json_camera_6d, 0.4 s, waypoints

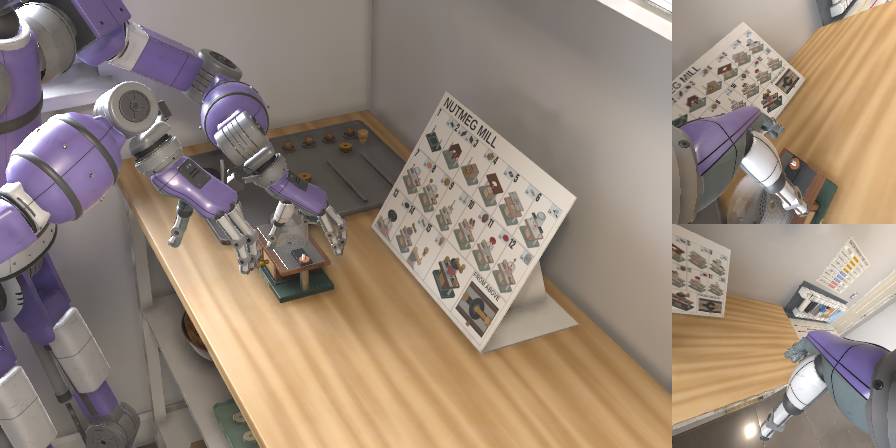R -167 32 1451, 0 85 53, 93 19 -30, 96, tips 15 -12 123, 21 106 124, 4 106 125, -13 107 122. L -53 37 1843, 0 85 53, -100 -5 8, 96, tips 15 12 123, 24 -106 124, 6 -106 126, -10 -40 66. Base. Camera 1120, 0 -84 -54
{"right": {"position": [-0.167, 0.032, 1.451], "rotation": [0.359, -0.499, 0.788, 0.933, 0.190, -0.305], "gripper": 0.096, "thumb": [0.015, -0.012, 0.123], "index": [0.021, 0.106, 0.124], "middle": [0.004, 0.106, 0.125], "ring": [-0.013, 0.107, 0.122]}, "left": {"position": [-0.053, 0.037, 1.843], "rotation": [-0.094, 0.532, -0.842, -0.996, -0.051, 0.079], "gripper": 0.096, "thumb": [0.015, 0.012, 0.123], "index": [0.024, -0.106, 0.124], "middle": [0.006, -0.106, 0.126], "ring": [-0.010, -0.040, 0.066]}, "base": [0.000, 0.000, 0.000]}

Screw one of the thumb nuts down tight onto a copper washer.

{"right": {"position": [-0.167, 0.032, 1.451], "rotation": [0.359, -0.500, 0.788, 0.933, 0.188, -0.306], "gripper": 0.096, "thumb": [0.015, -0.012, 0.123], "index": [0.021, 0.106, 0.124], "middle": [0.004, 0.106, 0.125], "ring": [-0.013, 0.107, 0.122]}, "left": {"position": [-0.056, -0.033, 1.860], "rotation": [0.090, 0.530, -0.844, -0.996, 0.052, -0.074], "gripper": 0.070, "thumb": [0.015, -0.007, 0.124], "index": [0.023, -0.088, 0.126], "middle": [0.006, -0.091, 0.125], "ring": [-0.010, -0.040, 0.066]}, "base": [0.000, 0.000, 0.000]}
